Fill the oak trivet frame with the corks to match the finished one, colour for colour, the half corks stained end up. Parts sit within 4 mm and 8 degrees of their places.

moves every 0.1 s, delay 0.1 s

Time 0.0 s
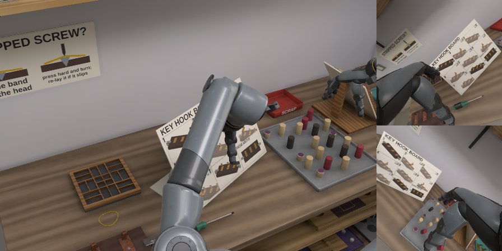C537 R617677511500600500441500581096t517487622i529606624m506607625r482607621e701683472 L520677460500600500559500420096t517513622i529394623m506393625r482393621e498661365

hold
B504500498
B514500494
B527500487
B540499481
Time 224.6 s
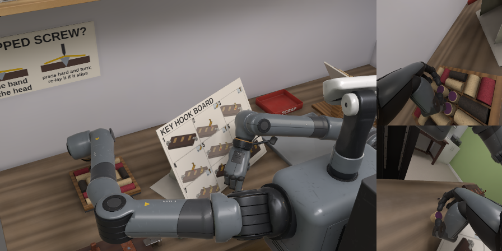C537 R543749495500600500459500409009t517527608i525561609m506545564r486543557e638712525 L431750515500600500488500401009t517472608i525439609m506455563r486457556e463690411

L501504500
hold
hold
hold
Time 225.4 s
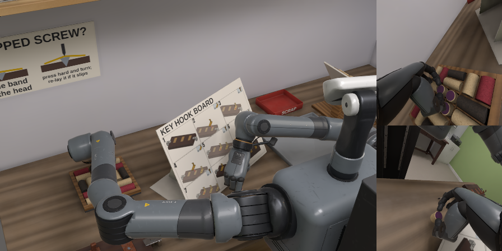C537 R543752495500600500459500409009t517527608i525561609m506545564r486543557e638713524 L432752515500600500488500401009t517472608i525438609m506455563r486457556e463691411

R500510500 Lt500501500i500499500
R501507500 Lt500502500i500498500
R501505500t501505498i500494498 L500498500t500503500i500497500
R500504500t500502499i500498499 L500490500t500505500i501493500m500501504r500501504
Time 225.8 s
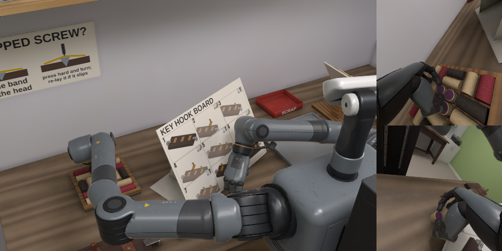C537 R543755495500600500459500409009t517527608i525561610m506545564r486543557e638715524 L432753515500600500488500401012t517474608i525437609m506455563r486457556e463691411

R500503500t500499500i500501500 L500479500t500502500m500500506r500501505
Rt500498500i500501500 L501467499i500497500m500499507r500501505
R500501500t500497500i500502500e499501500 L502457498t500502500i500497500m500500506r500501505e499481495
R500491500t500497500i500503500e500497502 L504450496500501500500m500501505r500501505e500478493
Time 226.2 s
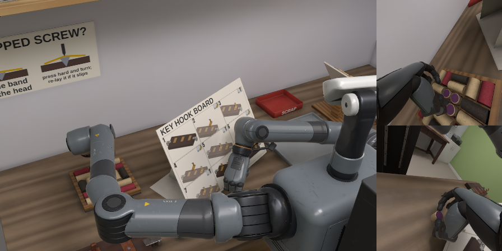C537 R543756495500600500459500409011t517526608i525562610m506545564r486543557e638715523 L432742514500600500488500401017t517476608i526431609m506455570r487459562e463688410

R501480501t500495500i501507500m500500502r500499501 L507447493500503500500e500478493
R507469505i501508500m500499506r500499505 L511447490500505500500m500500502
R513463510t500498500m500500506r500499505 L514449486499507500500
R524465519i500502500m500500506r500499505 L518451483499509500500
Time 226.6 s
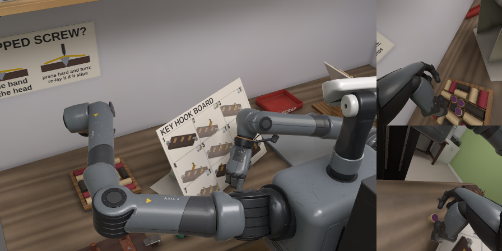C537 R546744497500600500459500409020t517521608i526571610m506544569r487542561e640710526 L436717510500600500482500402019t517478608i526429609m506456575r487459566e463676405

R533471527t500501500m500500505r500499505 L521454481500510500500
R538477532m500500504r500499504 L525457478500511500500
R540481533r500499503 L529460476499512499500
R540484534 L532464475499513499500
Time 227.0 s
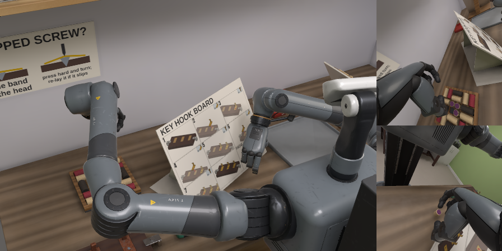C537 R561733510500600500459500409019t517522608i526571610m506544574r487541566e654704525 L447698501500600500466500406020t517478608i526429609m506456575r487459566e465669398

R540487534m500500501e531484493 L535468474500514499500
R537490531 L539473474500515499500
R533492527 L543477475499516499500
R525495521 L546482478499517500500
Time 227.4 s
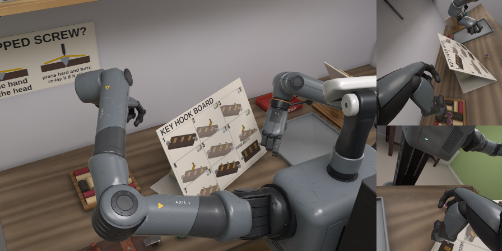C537 R575729522500600500459500409019t517522608i526571610m506544575r487540567e664700523 L462687492500600501449500414020t517478608i526429609m506456575r487459566e468662391

R516497515 L549487481500518499500
R508499508 L552493485500518499500
L553499488499518499500
R500500500 L553505493499518499500
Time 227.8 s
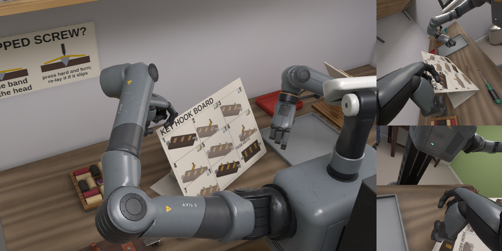C537 R582727528500600500459500409019t517522608i526571610m506544575r487540567e668698521 L486682483499600500426500433020t517478608i526429609m506456575r487459566e472657385

L553510499500518499500
L552515503500517499500
L550520506500516499500e488513526
L548524509500515499500
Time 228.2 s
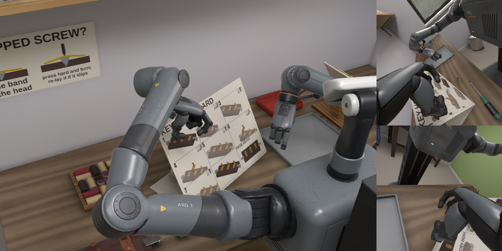C537 R581727528500600500459500409019t517522608i526571610m506544575r487540567e668697521 L509688484500600500411500454020t517478608i526429609m506456575r487459566e468662393

L545528511500515499500
L542532513500514499500
L538536513501512500500
L534539512501511500500
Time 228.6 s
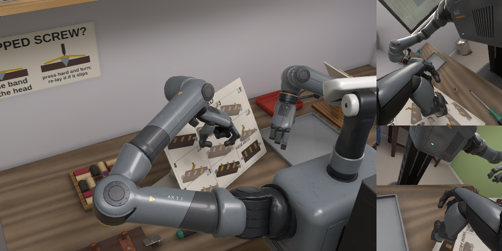C537 R581727528500600500459500409019t517522608i526571610m506544575r487540567e668697521 L527702490500600499404499473020t517478608i526429609m506456575r487459566e463672410

L531542512501510499500
L527546511501509499500e501525529
L523548510501507500500e502523524
L518550508501505500500e503524517
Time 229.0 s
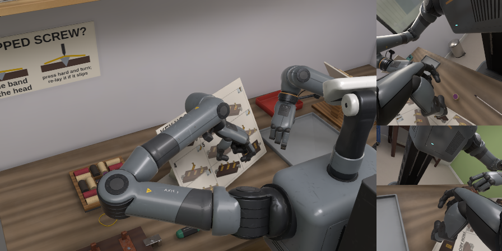C537 R581728528500600500459500409019t517522608i526571610m506544575r487540567e668698521 L539722495500600500401500487020t517478608i526429609m506456575r487459566e464683424

L513551506500503500500e503525512
L508547504e503522507
L504542503501500499500e503519503
L502531502
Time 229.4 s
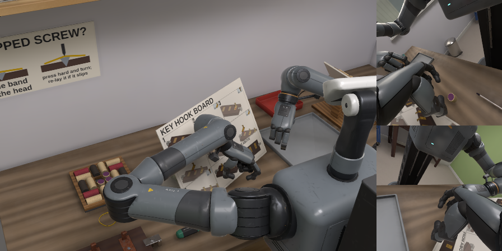C537 R581728528500600500459500409019t517522608i526571610m506544575r487540567e668698521 L543740497500600499401500490020t517478608i526429609m506456575r487459566e465691428

L501522500
L500511499
hold
L500500500
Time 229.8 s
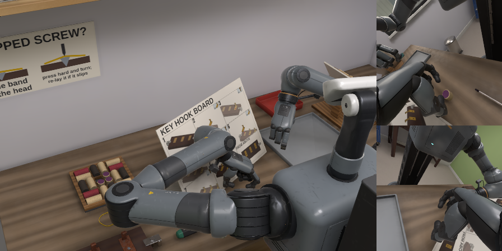C537 R581727528500600500459500409019t517522608i526571610m506544575r487540567e668697521 L544749497500600500401500490020t517478608i526429609m506456575r487459566e465695427

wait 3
L499509501
L498517502
L499518501
L499514500t501497500i500503500
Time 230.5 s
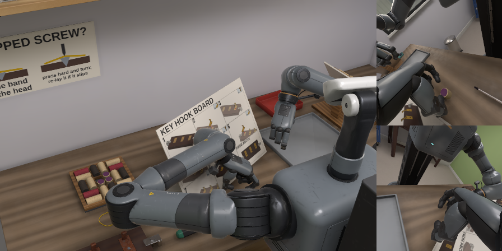C537 R581727528500600500459500409019t517522608i526571610m506544575r487540567e668698521 L543753498501600500401501490020t517478608i526429609m506456575r487459566e466698428

L499509500t500495500i499505500
L500504500i499505500
Lt500497500i500505500
Li499505500
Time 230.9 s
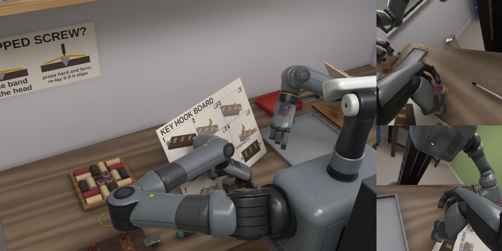C537 R581727528500600500459500409019t517522608i526571610m506544575r487540567e668698521 L543757497500600500401500490013t517475608i526433609m506456575r487459566e466699427

L500500500t500498500i499505500
Lt500497500
Lt500500499i500502499
L500499500t501498498i500503497m500500498r500500499
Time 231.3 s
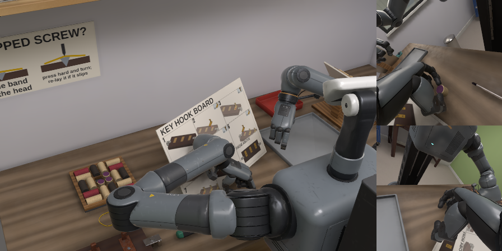C537 R581727528500600500459500409019t517522608i526571610m506544575r487540567e668697521 L543757498500600500401500490009t517473608i525438610m506456575r487459566e466699428

L500491500m500500497r500500497
L500481500t501496499i500504499m500500497
L499469499t500496499m500500497r500500497
L497460498i499506498m500500497r500500497
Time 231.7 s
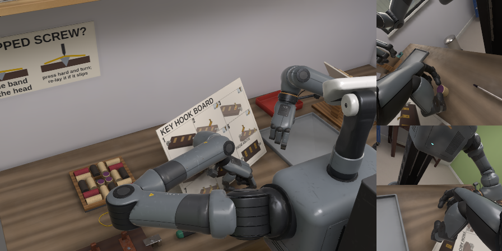C537 R581728528500600500459500409019t517522608i526571610m506544575r487540567e668698521 L543751498500600500401500490009t518472607i525438609m506456572r487459563e466696427

L495453497t500494498i499507497m500500497
L492450496499498501500m500500497r500500497e495473493
L488450494499496501500e495472488
L484451492500494500500t502494497m500500497r500499497e496473482
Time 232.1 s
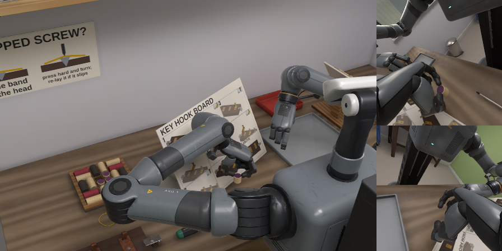C537 R581727528500600500459500409019t517522608i526571610m506544575r487540567e668697521 L540730496500600500401500487008t516472608i525439609m506456568r487459560e464685424

L480454491500492500500e497474476
L476455489499491500500m500500497e499473473
L472458488499491500500m500499498r500499499
L469461487499490500500
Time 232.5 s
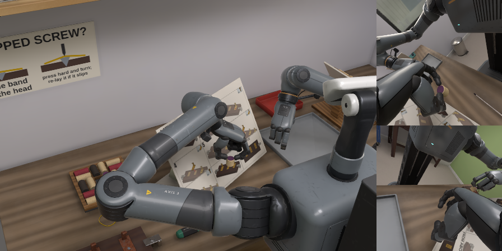C537 R581727528500600500459500409019t517522608i526571610m506544575r487540567e668697521 L531710492500600500403500476008t517472608i525439610m506456564r487458557e463673411

L465464487499489500500
L462467487499488500500
L459471488499487500500
L456474489499486500500
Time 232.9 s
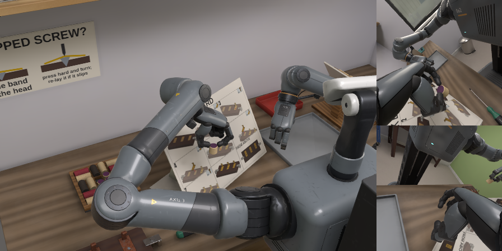C537 R581727528500600500459500409019t517522608i526571610m506544575r487540567e668697521 L518696487500600500408500461009t517472608i525439610m506455564r486457557e466666399

L454478491500485500500
L452481493500485500500
L450486496499485500500
L449490500499484500500
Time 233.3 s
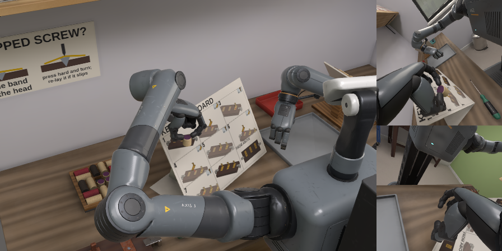C537 R582727527500600500459500409019t517522608i526571610m506544575r487540567e668697521 L495685482501600501420501440009t517472608i525439610m506455564r486457557e473656384

L448495504500484501500
L448499508500484501500
L450505512500484501500
L451510515500484500500
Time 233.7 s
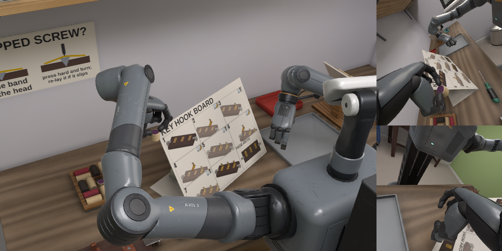C537 R582727528500600500459500409019t517522608i526571610m506544575r487540567e668697521 L476683483501600500435501424009t517472608i525439610m506455564r486457557e473656383

L454514519500484500500
L456519521500485501500
L459524523500486501500
L462527524500486501500e490516520
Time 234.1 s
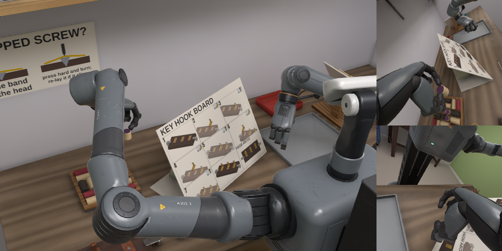C537 R581727528500600500459500409019t517522608i526571610m506544575r487540567e668697521 L455689490501600500454500411009t517472608i525439610m506455564r486457557e469662390

L465531525500487501500
L469534525501489501500
L473539523501490501500
L475541521501490501500
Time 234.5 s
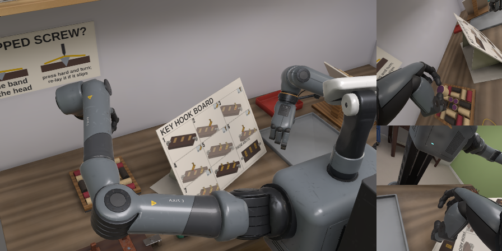C537 R581727528500600500459500409019t517522608i526571610m506544575r487540567e668697521 L439702500501600500472500404009t517472608i525439610m506455564r486457557e465670399

L479544519500491501500
L483547517500493501500
L487550514501495501500e498518512
L490550511501497501500e499517510
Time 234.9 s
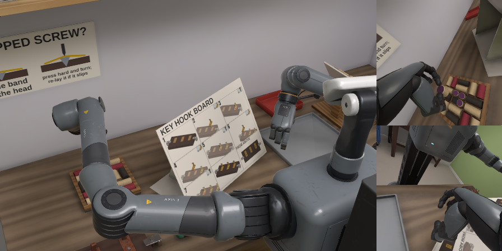C537 R581727528500600500459500409019t517522608i526571610m506544575r487540567e668697521 L428723509501600499486499401009t517472608i525439610m506455564r486457557e463681407

L494546507e500518508
L498540505e500516507
L499531502e500510504
L500521501
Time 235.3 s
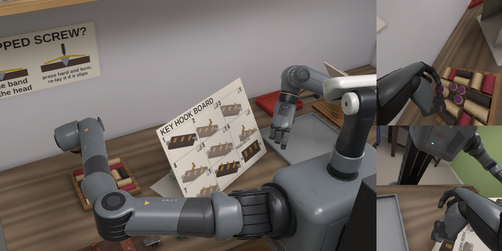C537 R581728528500600500459500409019t517522608i526571610m506544575r487540567e668698521 L426742511500600500487500401009t517472608i525439610m506455564r486457557e463687411

L500510501
hold
hold
hold
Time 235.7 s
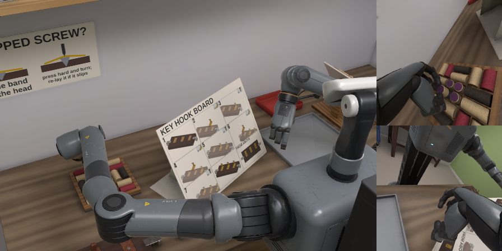C537 R581727528500600500459500409019t517522608i526571610m506544575r487540567e668698521 L425746511500600500487500401009t517472608i525439610m506455564r486457557e463688411

L501504500
L501509501
L500510501
L500508500
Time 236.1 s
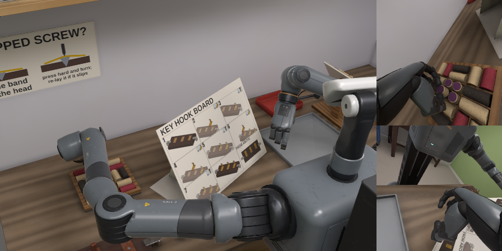C537 R581727528500600500459500409019t517522608i526571610m506544575r487540567e668698521 L426749512500600500487500401009t517472608i525439610m506455564r486457557e463689411

L500506500
L500504500
hold
hold
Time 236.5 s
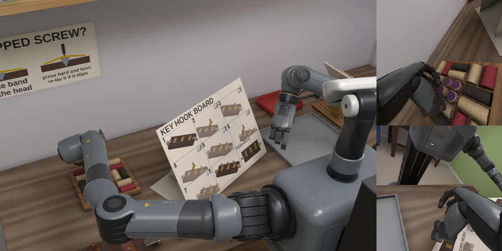C537 R582727528500600500459500409019t517522608i526571610m506544575r487540567e668698521 L425751512500600500487500401009t517472608i525438610m506455564r486457557e463690412

L501499499
L501497499
L499497500
hold
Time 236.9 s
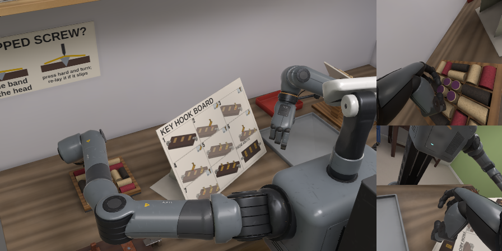C537 R581727528500600500459500409019t517522608i526571610m506544575r487540567e668698521 L425750511500600500487500401009t517472608i525439610m506455564r486457557e463690411

L500500500501500501500
L500502500
L500503500
L500503500
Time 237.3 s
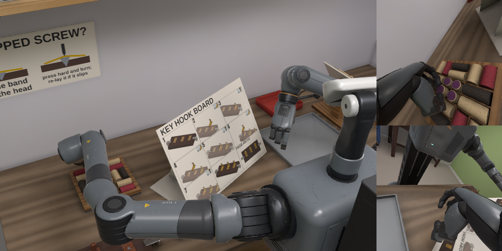C537 R581727528500600500459500409019t517522608i526571610m506544575r487540567e668698521 L425751512499600501487500401009t517472608i525438610m506455564r486457557e463690411

hold
hold
hold
L500503500
L500505500t500495498i500506497
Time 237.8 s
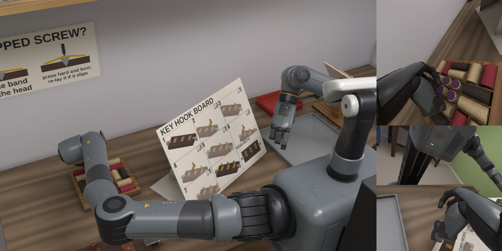C537 R581727528500600500459500409019t517522608i526571610m506544575r487540567e668698521 L425752512499600501487500401009t517472608i525438610m506455564r486457557e463690411

L500504500t500498499i500502499
L500502500t500501500i500499500
Lt500502500i500498500
Lt500503500i500498500
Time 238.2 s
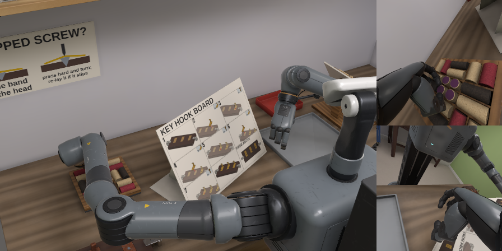C537 R581727528500600500459500409019t517522608i526571610m506544575r487540567e668698521 L425753512499600501487500401009t517472608i525438610m506455564r486457557e463691411

Lt500505501i500493500m500501504r500501504
Lt500503500m500500506r500501505
Lt500501500m500500506r500501505
Li500499499m500500506r500501505
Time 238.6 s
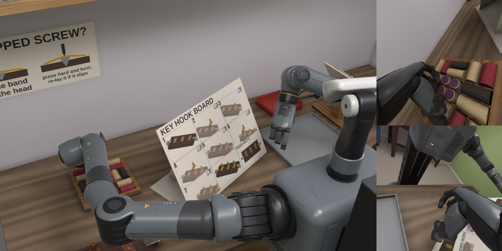C537 R581727528500600500459500409019t517522608i526571610m506544575r487540567e668698521 L425753512499600501487500401017t517477608i526431610m506455569r487459562e463691411

Lm500501505r500501505
L500498500
L500491500m500500502
L501482499
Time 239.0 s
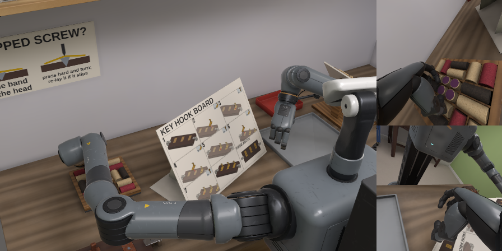C537 R581727528500600500459500409019t517522608i526571610m506544575r487540567e668698521 L425752512499600501487500401016t517476608i526431609m506456574r487460566e463691411

L504472497
L509464495t500503499i500497500
L517461490t500509501i501491500
L524462486t500510503i501489503
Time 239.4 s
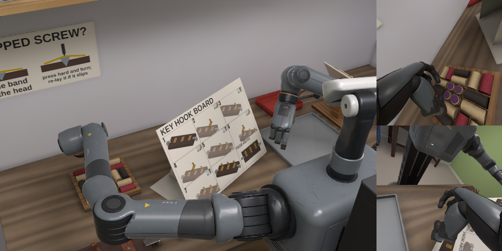C537 R581728528500600500459500409019t517522608i526571610m506544575r487540567e668698521 L429737509499600501487501401022t517480608i526427609m506456575r487460566e463684405

L529464483
L531466481i500497502
L532469480499500499500
L532471481
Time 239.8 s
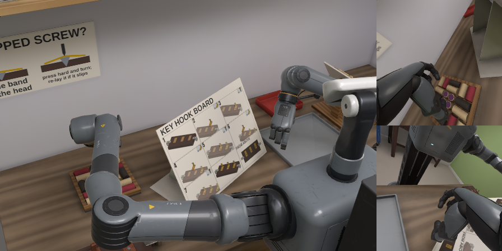C537 R581727528500600500459500409019t517522608i526571610m506544575r487540567e668698521 L442722502498600501488501401032t517487611i527420612m506456575r487460566e466671393

L530474483
L527478484
L520484488
L514489492
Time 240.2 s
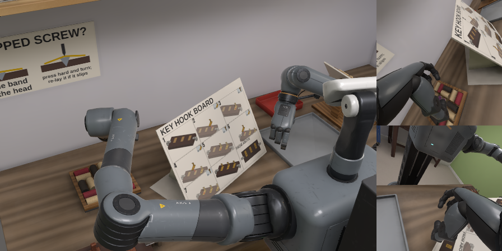C537 R582727527500600500459500409019t517522608i526571610m506544575r487540567e668698521 L454713495498600501488500401033t517487611i527420612m506456575r487460566e471661385

L507495496
hold
hold
hold
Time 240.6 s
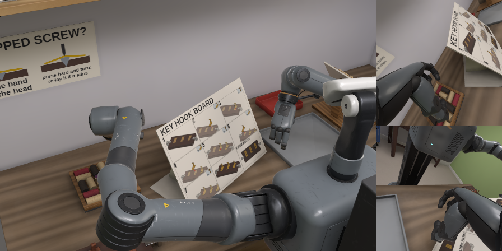C537 R581727528500600500459500409019t517522608i526571610m506544575r487540567e668698521 L456711494499600500488500401033t517487611i527420612m506456575r487460566e472659384

hold
hold
hold
hold
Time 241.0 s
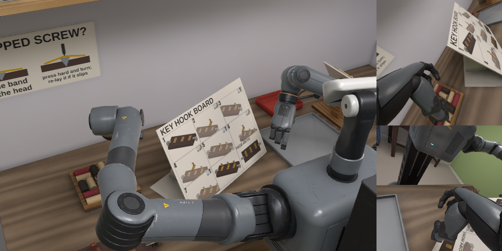C537 R581727528500600500459500409019t517522608i526571610m506544575r487540567e668698521 L456711494499600500487500401033t517487611i527420612m506456575r487460566e472659384

hold
hold
hold
hold
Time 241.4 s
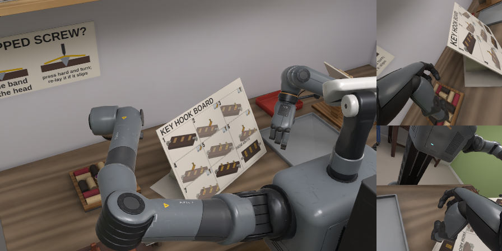C537 R581727528500600500459500409019t517522608i526571610m506544575r487540567e668698521 L456711494499600500487500401033t517487611i527420612m506456575r487460566e472659384

done
